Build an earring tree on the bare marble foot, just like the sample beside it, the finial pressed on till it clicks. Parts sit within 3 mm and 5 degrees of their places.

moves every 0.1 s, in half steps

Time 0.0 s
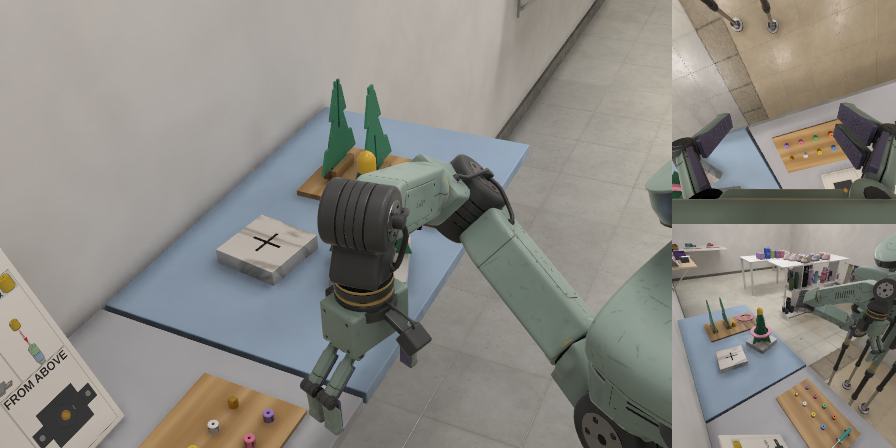C534 R499678427500600500427500432120e533660499

hold
R500494500
R500480500e500482500
R500464500e500464500
R500454500e500454500
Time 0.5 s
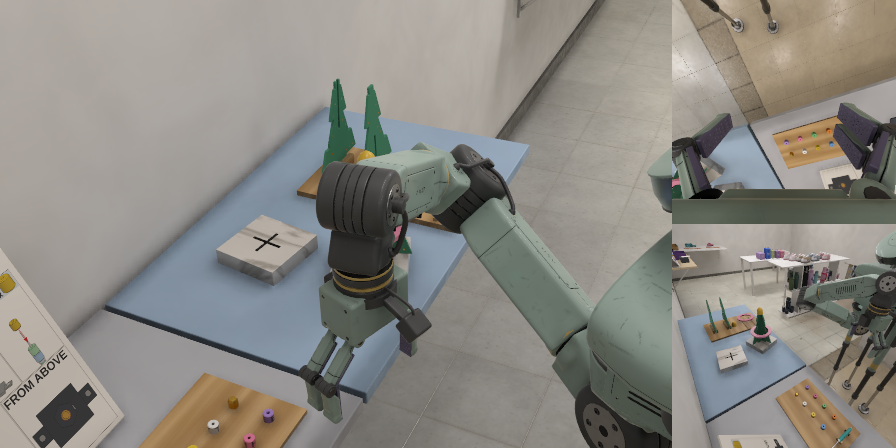C534 R499672427500600500427500432120e533656499

R500454500e500454500
R500458500e500458500
R500466500e500462502
R500484500
hold
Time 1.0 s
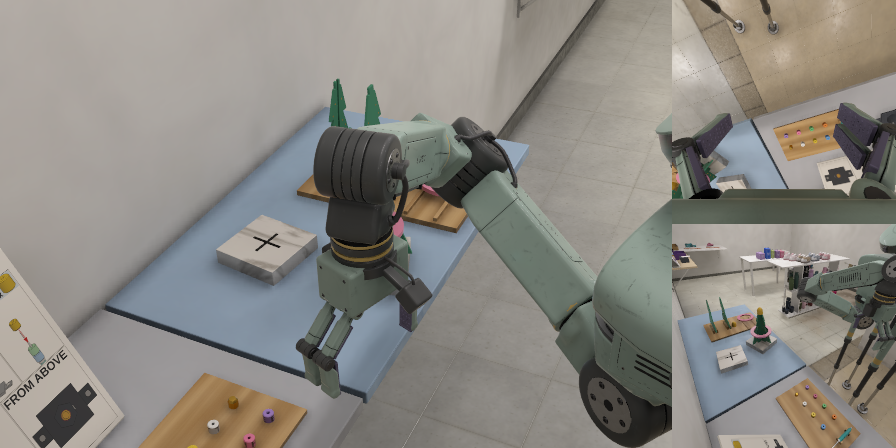C534 R499664427500600500427500432120e533646499

hold
hold
hold
hold
B502498500
B506494500
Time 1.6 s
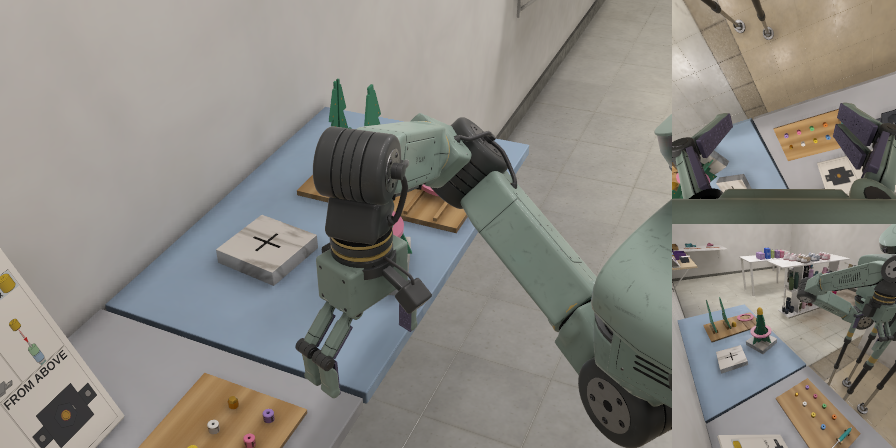C534 R499664428500600500427500432120e533646499

B512488500
B517482500
B522477500
B526473500
B530469500
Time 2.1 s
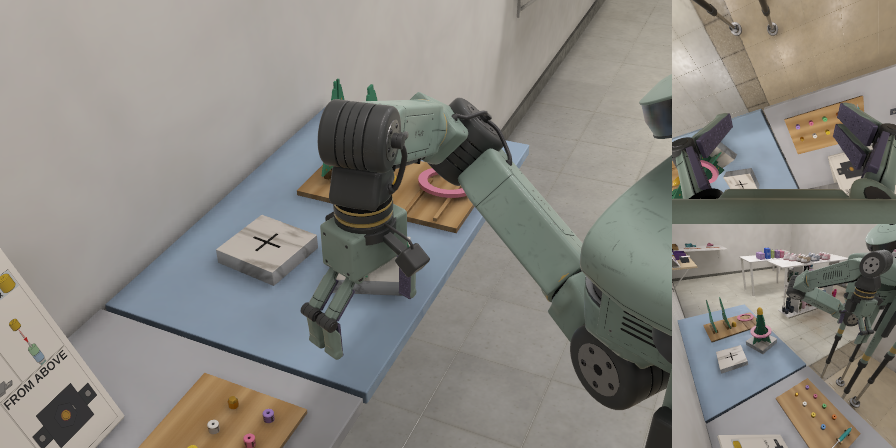C534 R500664444500600500427500432120e534646514

B533466500
B536464500
B539460500
R500500502 B540459500
B541458500
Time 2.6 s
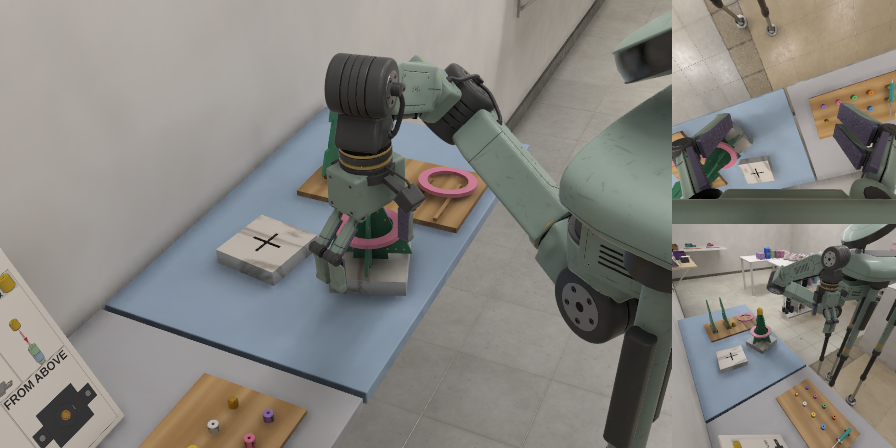C534 R501664474500600500427500432120e535646543

B541458500
B540459500
B538461500
B536462500
B535464500
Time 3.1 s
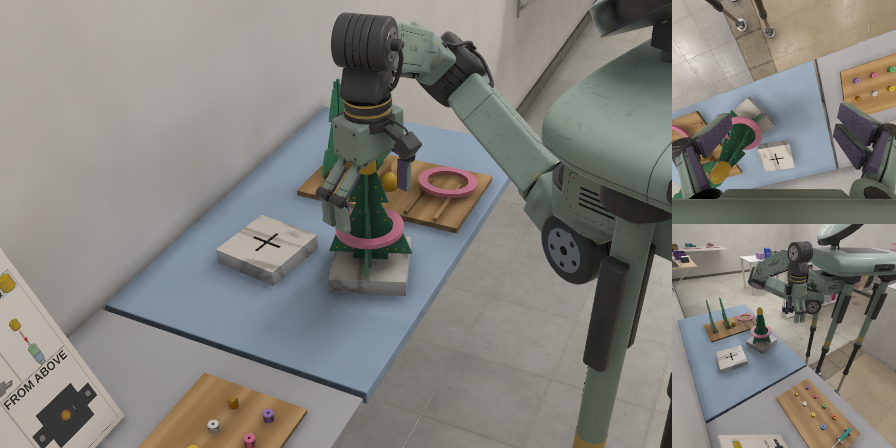C534 R502664505500600500427500432120e537646574

B531468500
B527473500
B524476500
B519481500
B514486500
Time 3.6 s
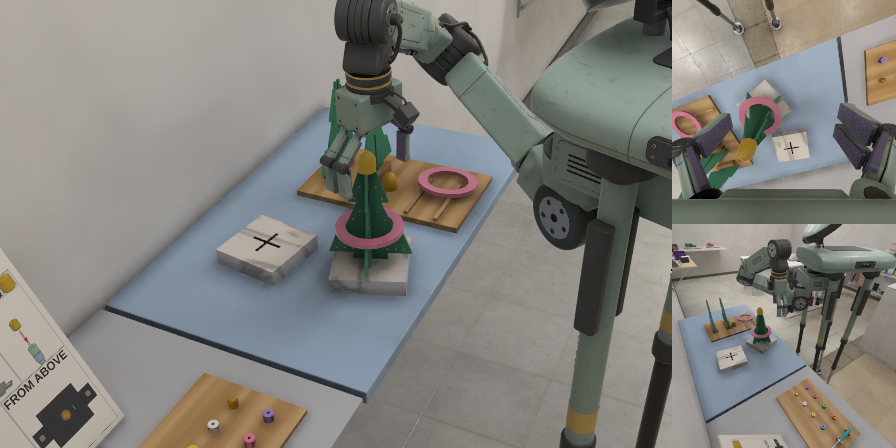C534 R503664524500600500427500432120e537646594

B508491500
hold
hold
hold
hold
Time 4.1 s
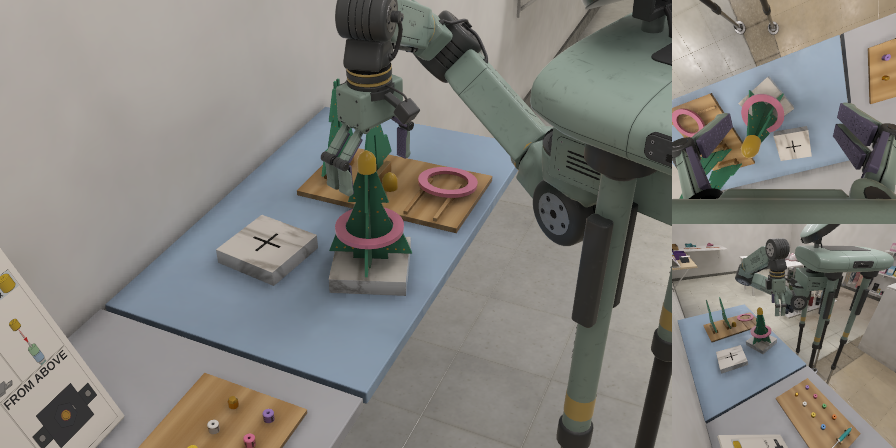C534 R503664525500600500427500432120e538646597

hold
hold
hold
R507496509498504500460
R515492522496508497460e528498516
R529490540495514495460e550500529
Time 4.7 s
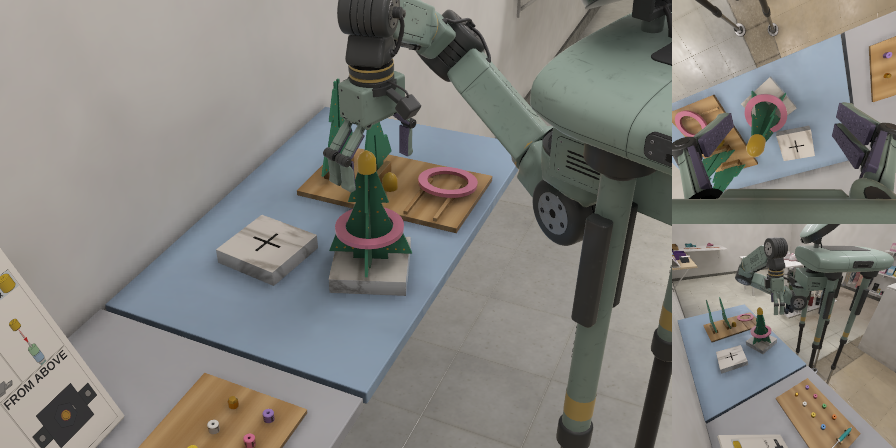C534 R505663528501600499425500434115e540646599

R543490556493520493460e573502539
R557492569491524493460e594510548
R564494578489528492460e612516548
R561500581487530492460e621520541
R559504585487530492460e629520530
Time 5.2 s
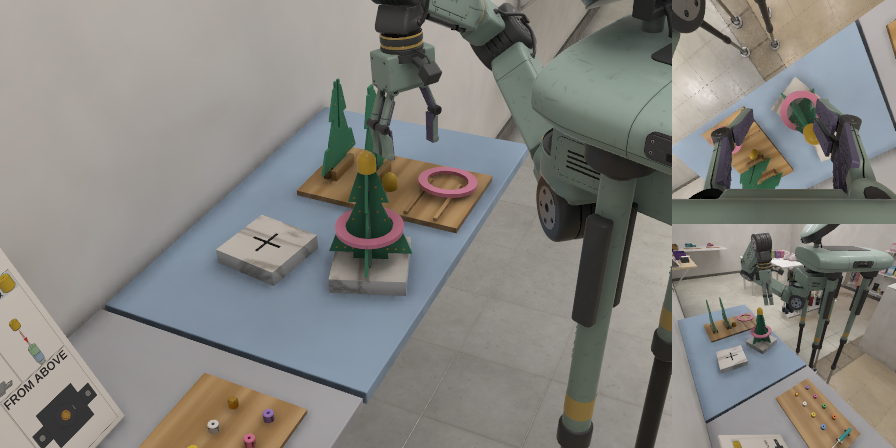C534 R520662547505599488412499453072e567650611

R554504590487530492461e633516519
R547506594487530492500e628514506
R537508596487530494500e618512496
R529510599486528496500e603508488
R522512602486528496500e587506484
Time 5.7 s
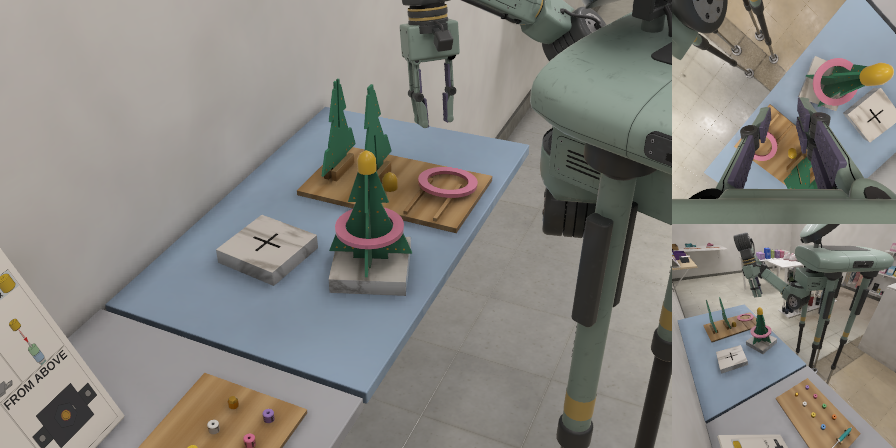C534 R531664572505596473402499480033e600654612

R514512603488528496500e565502483
R502512601488528498500e540500487
R493512604488526500500e523496491
R486514603490524501500e512482490
R478516602490524501500e494486497
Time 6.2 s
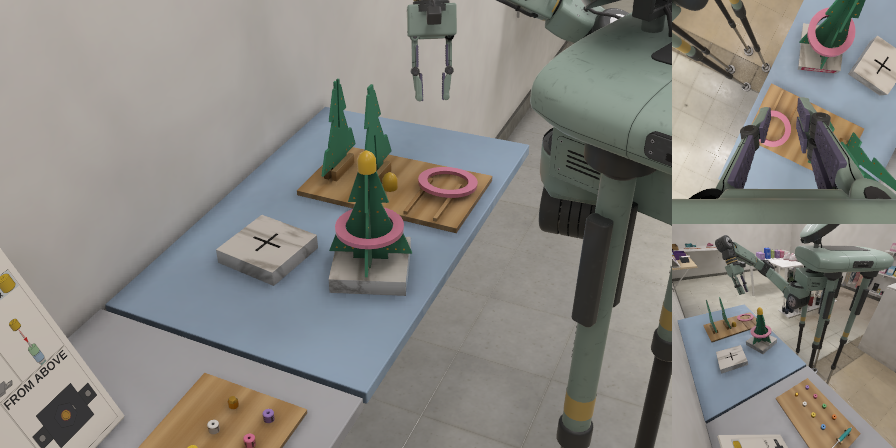C534 R532667601498591460400500505033e611653609

R470516601492524501500e475502509
R462518598492522501500e460508515
R453520592492522503500e452494511
R447520589494522503500e444490510
R442522585494520503500e431502515
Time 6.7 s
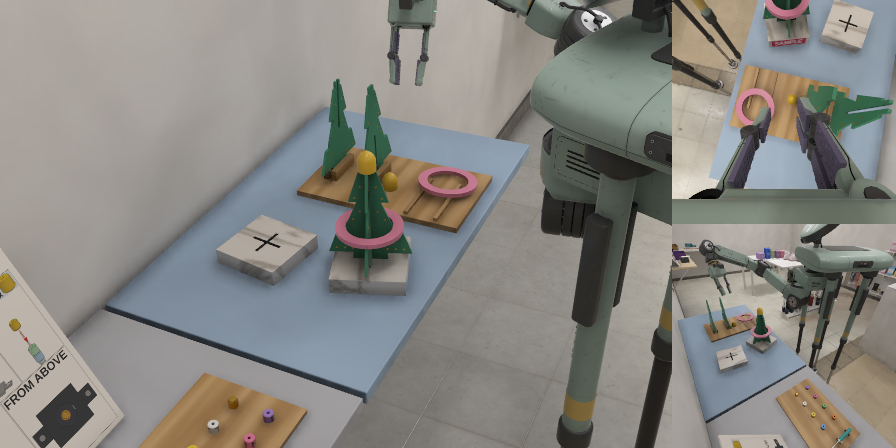C534 R521672627487587452404500527033e600653612

R434524580494518503500
R425530572495518503500
R420536564495518503500
R423540542495514503500
R428540522497512504500
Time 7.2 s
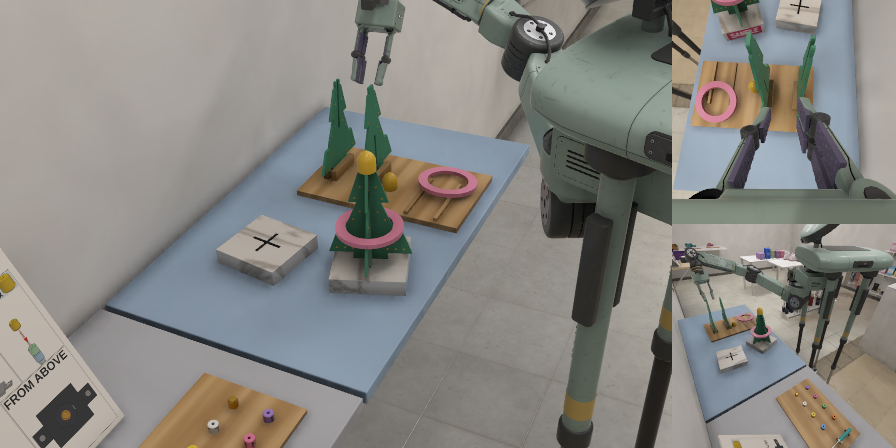C534 R503680645477582448409500542033e577658615

R449532505500508502500
R469520494500504500500
R483510494
hold
hold
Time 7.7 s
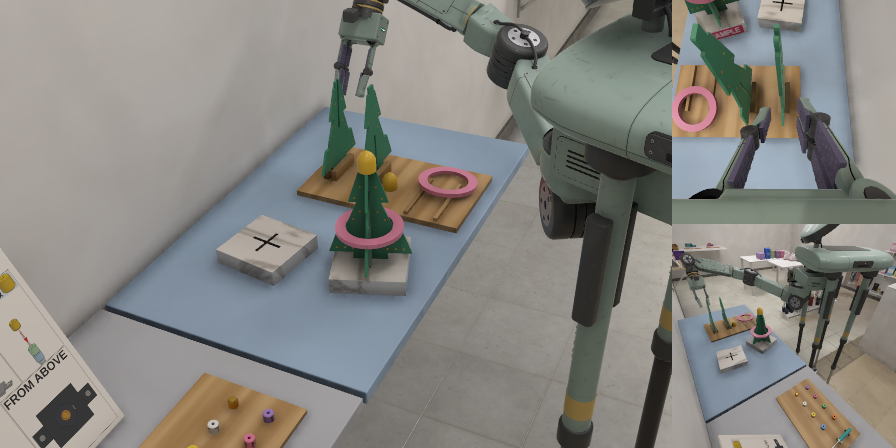C534 R496685646474582449411501545033e572661616

hold
hold
hold
R495508491
R492520483
R487538474
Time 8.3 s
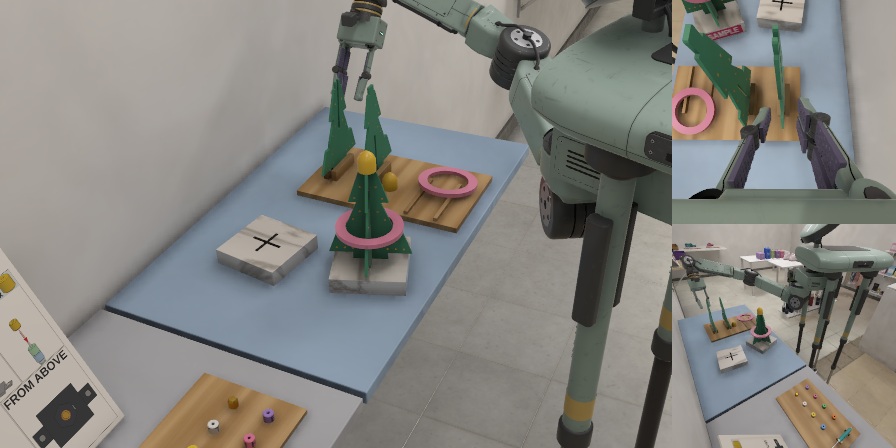C534 R494688644474582449411500545033e574662616

R484550468500502502500
R485552466
R488542472500500500500
R489530480
R491520489
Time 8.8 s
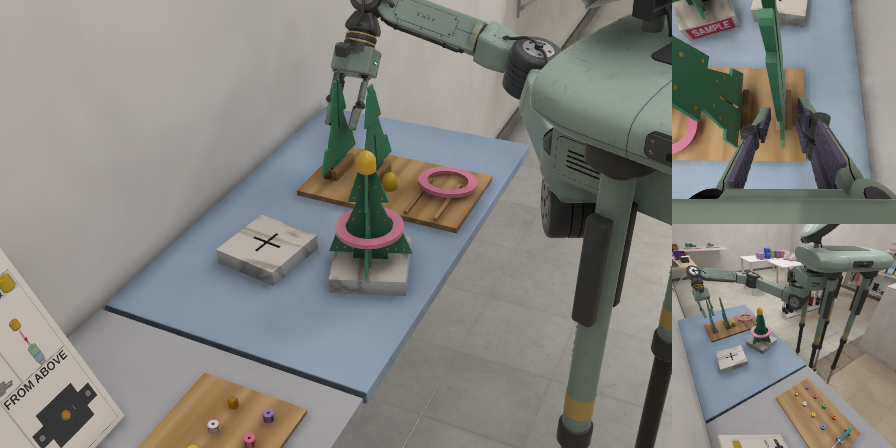C534 R491699636474582449411500546033e580669618

R497512494
hold
hold
hold
R500500500500500500466
hold
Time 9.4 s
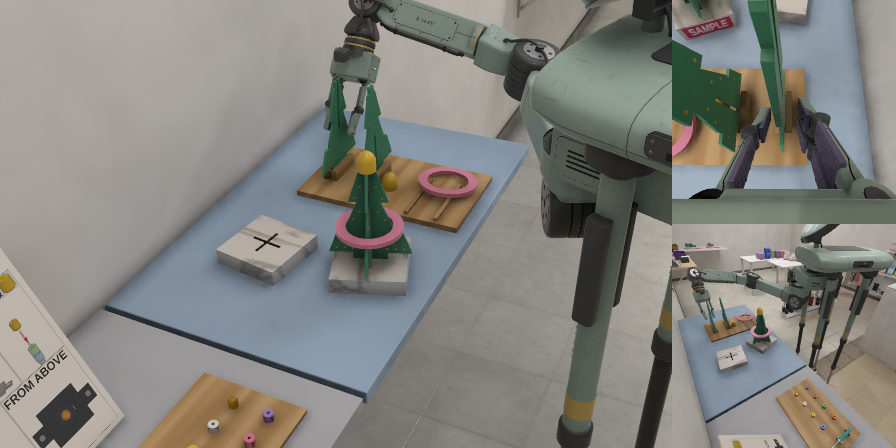C534 R490701635474582449411500546033e580669618

hold
hold
hold
hold
hold
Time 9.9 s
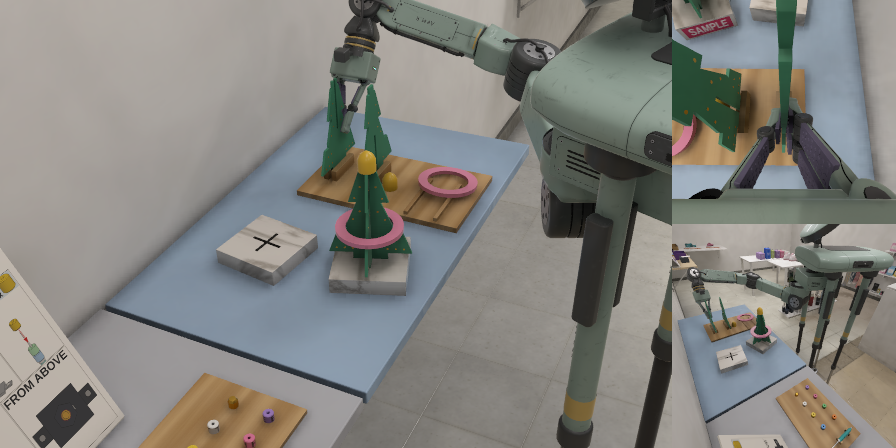C534 R490701635474582449411500546004e580669618

hold
hold
hold
R500492500
R500482500
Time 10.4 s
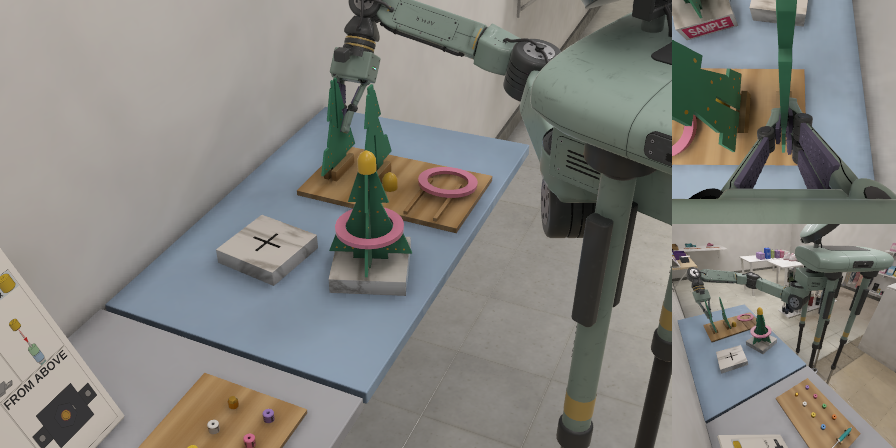C534 R490700635474582449411500546004e580669618

R500462500
R500442500e487462492
R495436491500502500500
R487444476500504500500
R476462452500504500500
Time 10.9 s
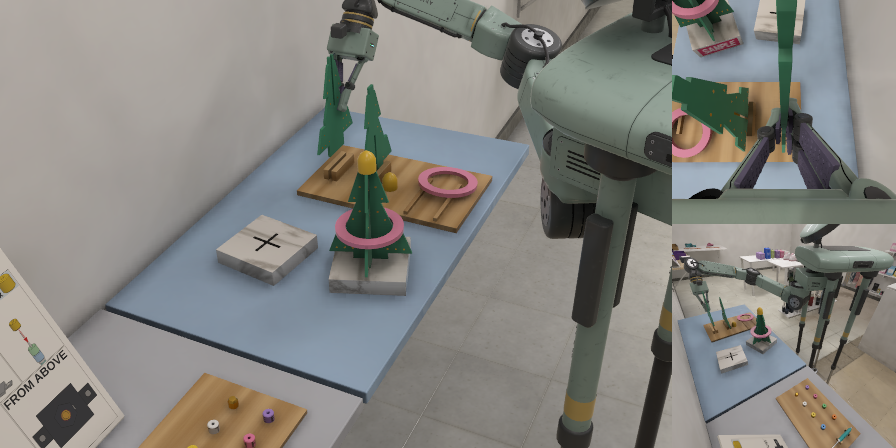C534 R489687633473582450412500547004e578661616

R464476428500506500500
R456490411500508500500
R455500407498510502500
R453508403498508502500
R453514405498506502500e496492497
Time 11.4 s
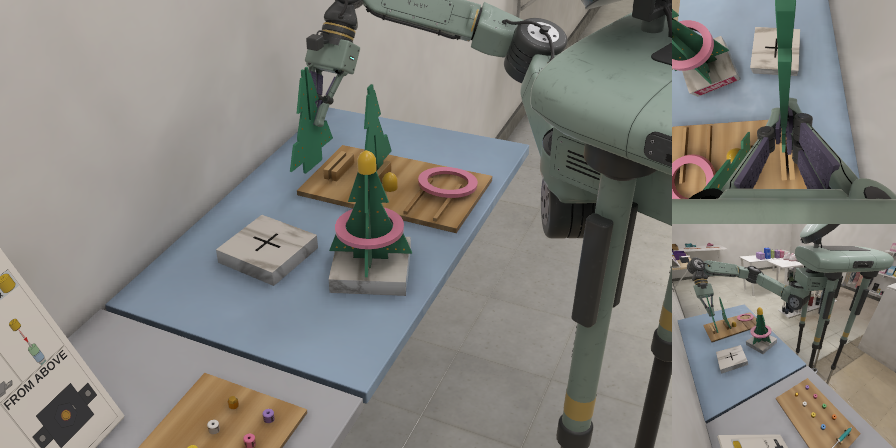C534 R478685609470582452415500553004e580659616

R453516405500506502500
R457518407500506500500
R457522405500504500500
R455524403498504502500
R458524409
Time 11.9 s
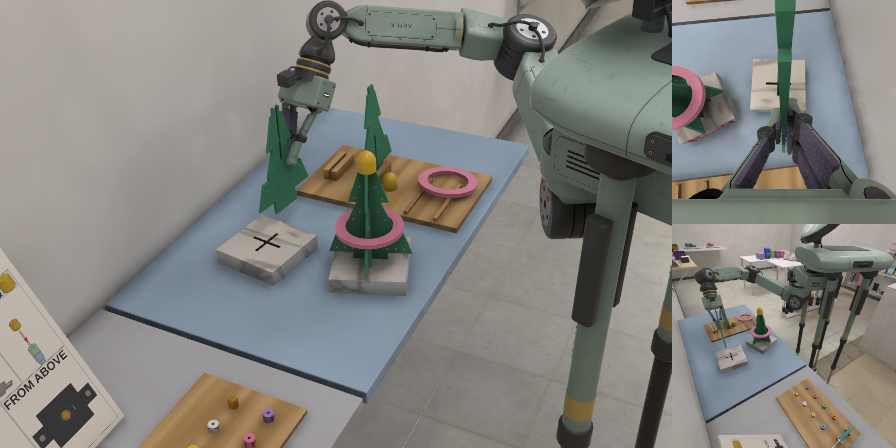C534 R466690583468582453418500557004e574656615

R461522418
R470518437
R480514459
R489508478
hold
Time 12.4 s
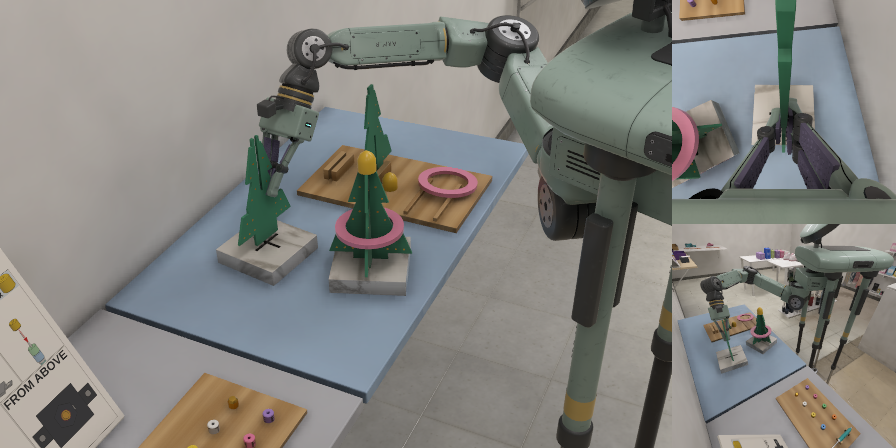C534 R459694568467582453418500557004e567656613

hold
R500500500
hold
hold
R500504502
R500508502
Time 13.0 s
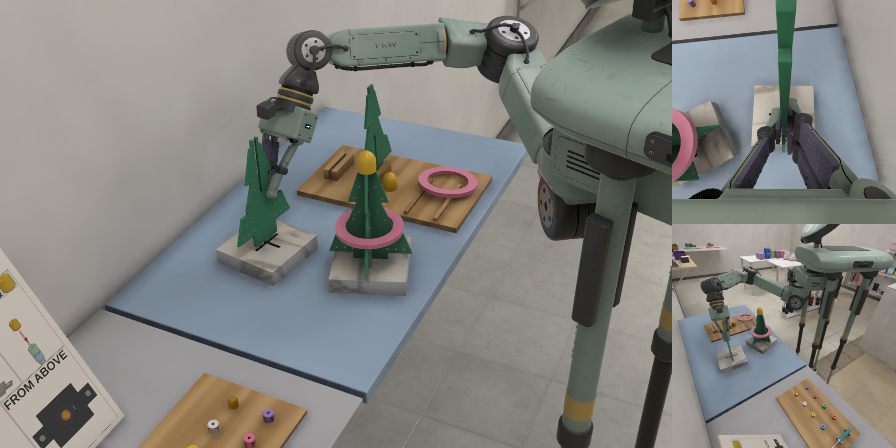C534 R458695568467582453418500557004e567656613

R500510502
R500512500
R502514500
R502514500
R500516500e502498500
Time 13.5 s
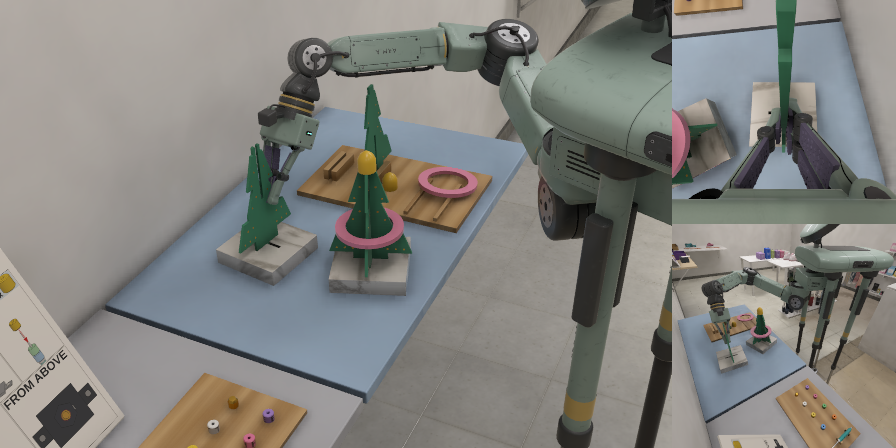C534 R459699568467582453418500557004e567658614

R498512500e500494498
R500508500
R500504500
hold
hold
R500502500500500500528
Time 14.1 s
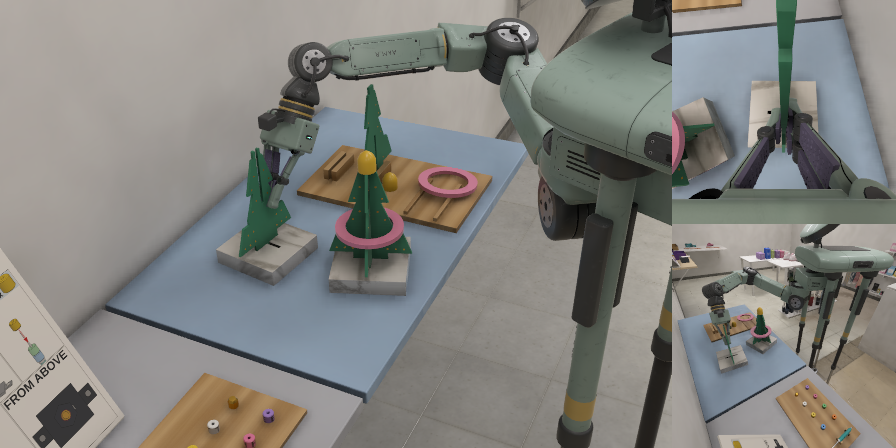C534 R458700568467582453418500557004e567657614

hold
hold
hold
hold
hold
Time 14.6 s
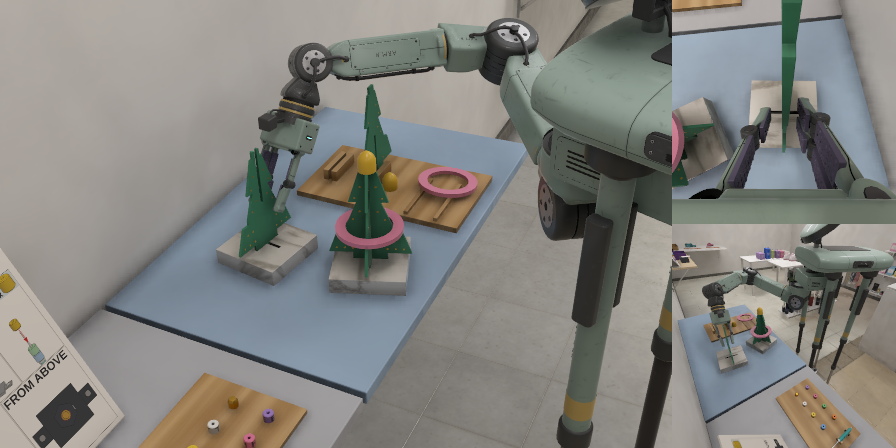C534 R459701568467582453418500557034e567657614

hold
hold
R501494504
R505486509
R512470516
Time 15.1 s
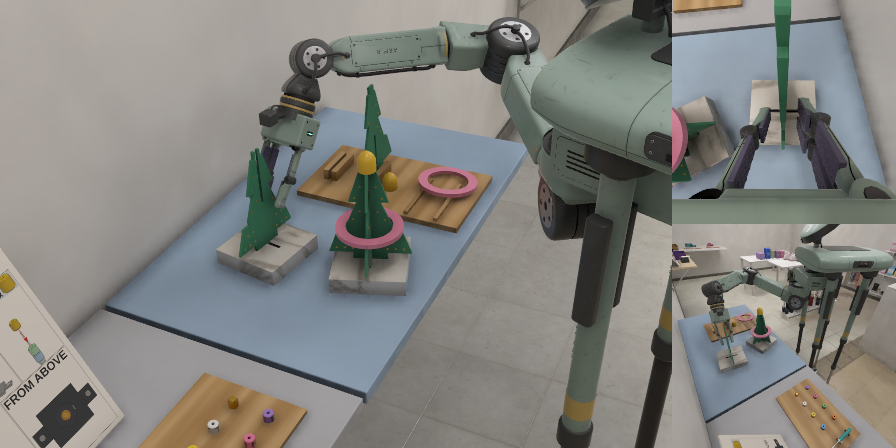C534 R459698569467582453418500557034e568657614

R520452527
R533440541502500498500
R544436549505498497500
R551436556505496497500
R554438562505494497500
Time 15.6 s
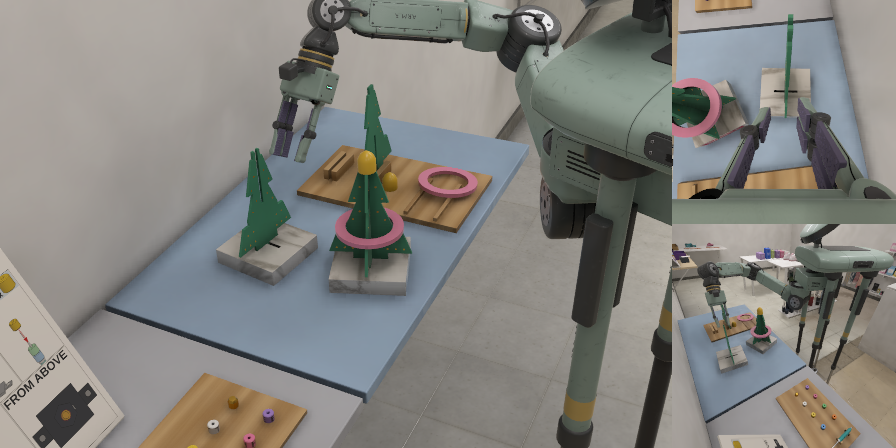C534 R470682582469584455417499556034e576652613

R556444562505494497500e526506504
R560446565505496497500e523510505
R561452571505496495500e526498500
R563456571505494495500e523486495
R563462571505494495500e525486493
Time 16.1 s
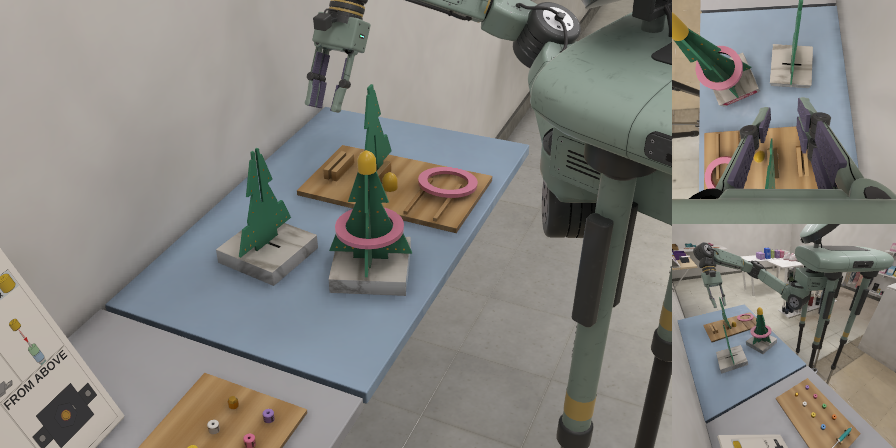C534 R486668601473586457415500552034e584651613

R564468576505496497500e523488495
R566476578506496497500
R566486580507494495500
R564500580505494495500e519492495
R562516577505496497500e523496497
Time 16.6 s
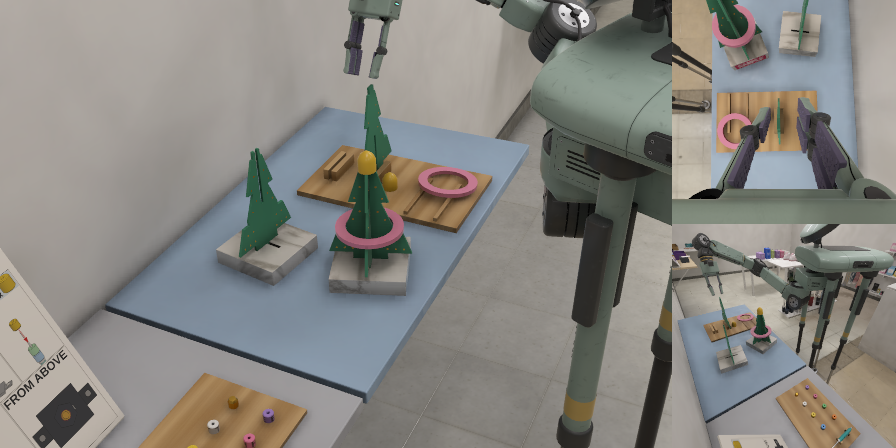C534 R504664622478589460412500548034e591649612

R558536575506496497500e526512502
R549556566505496497500e523526507
R537572552505498497500
R522574529
R512562514
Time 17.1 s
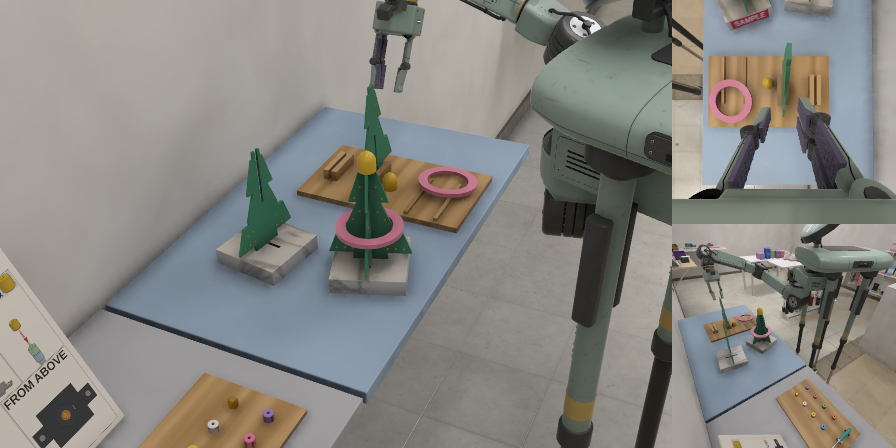C534 R514681636480590462411500547034e598656614

R505542505
R502522500
R500508498
R500502500500498500500
hold
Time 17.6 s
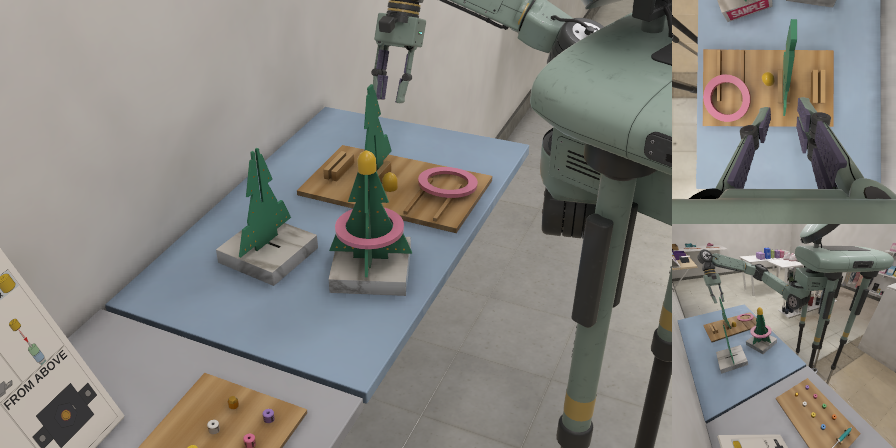C534 R515685636480591462411500546034e600659614

hold
R499508496
R495518493
R492532487
R490544482
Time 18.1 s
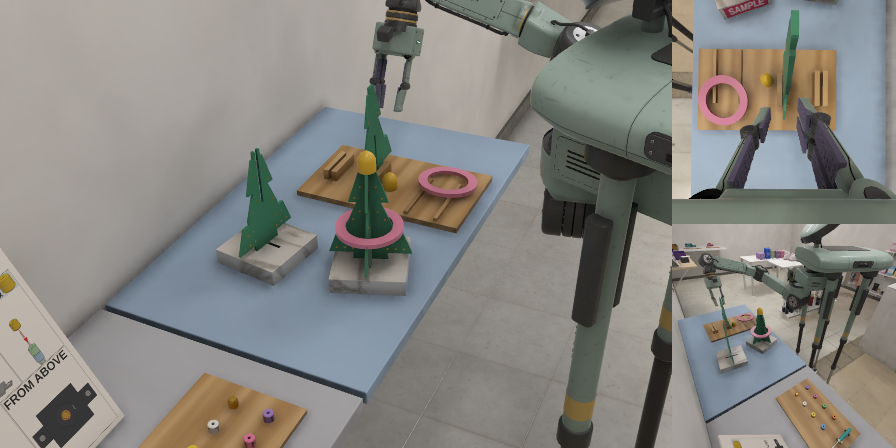C534 R514690634480591463411500546034e600661615

R489552478
R489550480
R492542483
R494532487
R495522491
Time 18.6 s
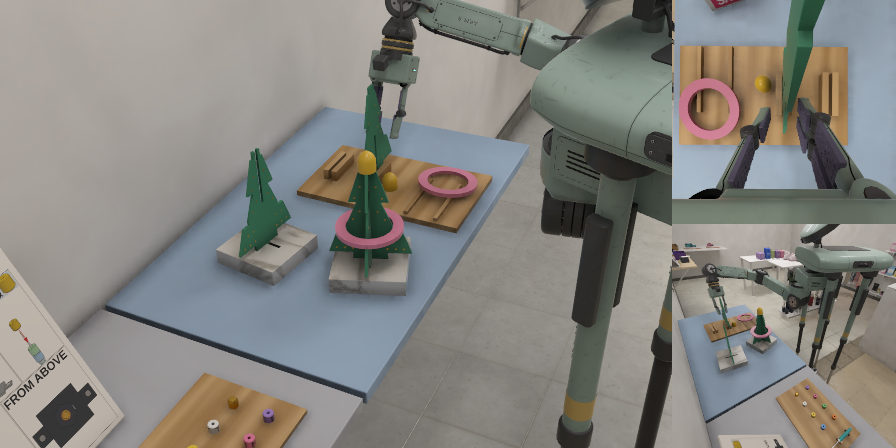C534 R511702629480591462411500546034e603668616

R497516494
R499508496
hold
hold
R500500500500500500466
hold
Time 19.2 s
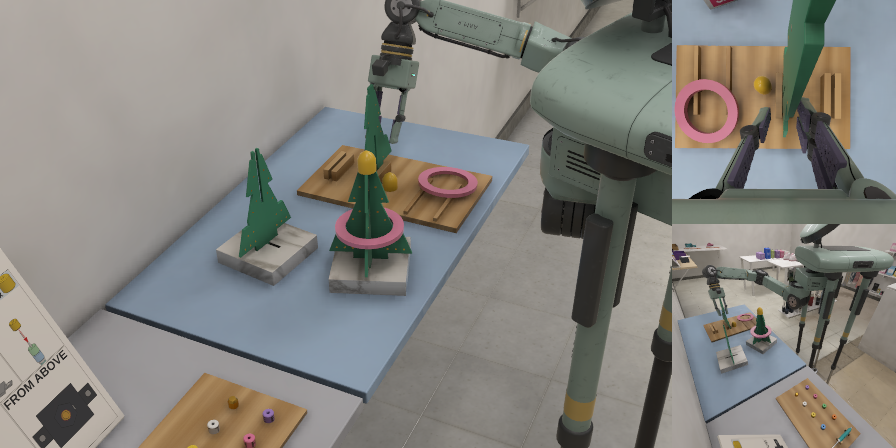C534 R511703628480591462411500546033e603669616

hold
hold
hold
hold
hold
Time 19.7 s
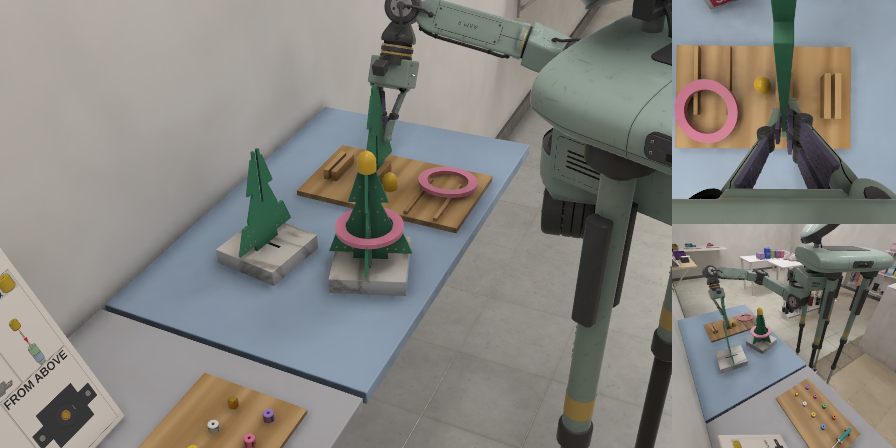C534 R511703628480591462411500546004e603669616

hold
R500498500
R500488500
R500474500e496480497
R500452500
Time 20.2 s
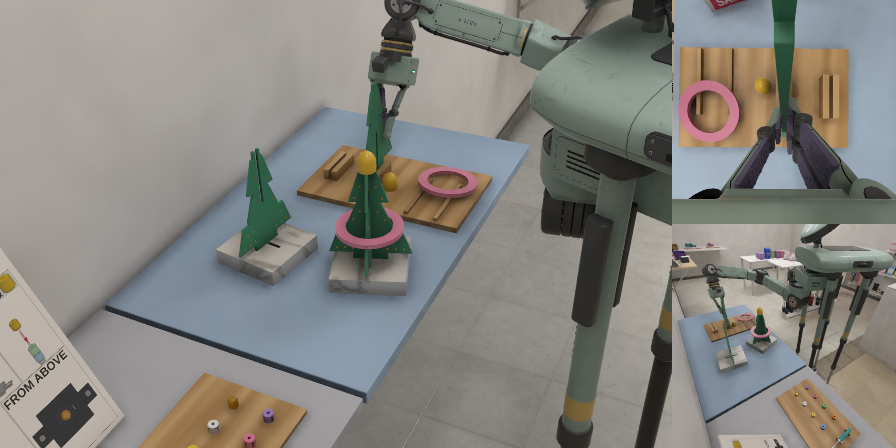C534 R511701628480591463411500546004e603667615

R498432498500504500500
R490422486500516500500
R480422469500530500500
R468432451500542500500
R459438436500550500500
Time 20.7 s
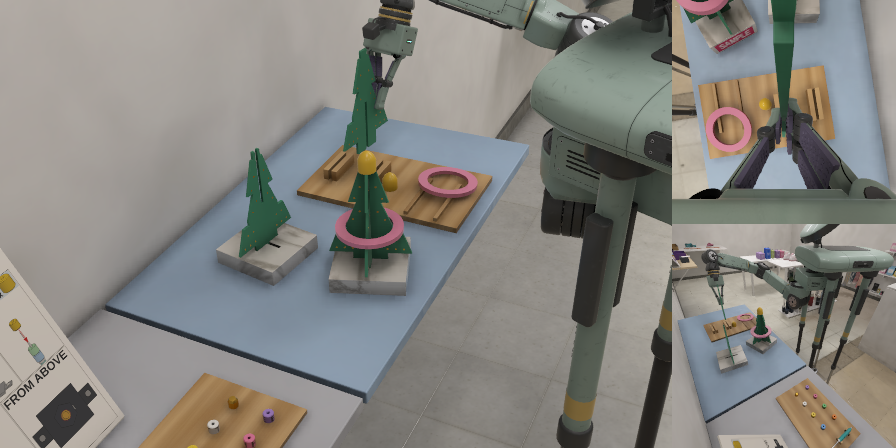C534 R507681622473591468423499564004e603655612

R454446427498552500500e508462483
R452450425498554502500e497478492
R448454424498554502500e482490499
R446456426500554502500e465492505
R448456426500556500500e451490505
